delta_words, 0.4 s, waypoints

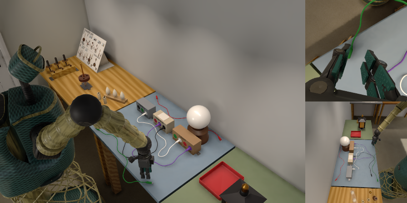R -105 1262 1007, 0 100 1, 16 -1 99, 34. Camera 1335, -3 61 79, 100 6 0

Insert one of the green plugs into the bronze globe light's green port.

R left 2 down 14 near 18 tipnear 1 cw 3
